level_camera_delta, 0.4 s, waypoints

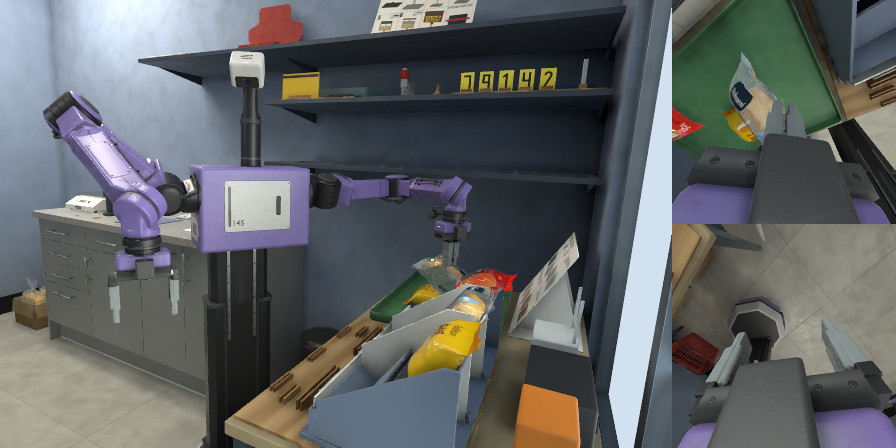R -370 328 787, 0 100 0, -88 0 -47, 94. L 351 314 1201, -1 100 0, -93 -1 -36, 7. Base. Camera 1359, 1 17 98, 100 -3 0

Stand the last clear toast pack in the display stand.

R500500501500499500500 L579526503500497499497 B500500500
